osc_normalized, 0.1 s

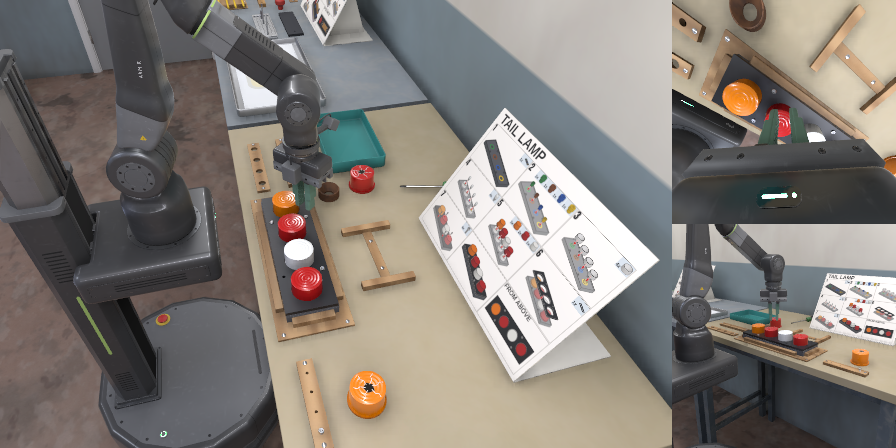R 367 -138 104, 0 0 -100, 65 -76 1, 15. Base. Camera 236 -892 760, 18 70 -69, 97 -25 0

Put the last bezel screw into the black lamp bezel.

[-0.023, -0.141, 0.006, 0.002, -0.002, 0.103, 0.68, 0.000, 0.000, 0.000]
